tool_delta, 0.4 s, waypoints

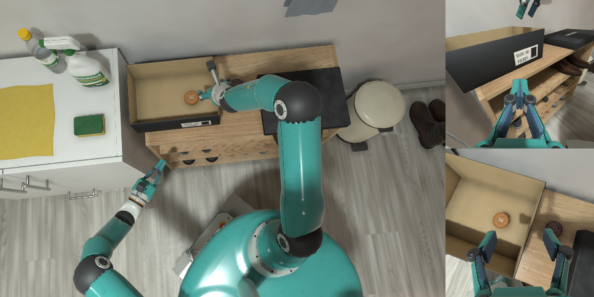R -33 1050 440, -27 82 50, 89 0 47, 78. L -216 1144 189, 48 17 86, 86 12 -50, 0. Camera 1211, 0 98 21, 100 0 0

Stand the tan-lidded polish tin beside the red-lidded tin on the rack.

R496440560512498482500 L500500500
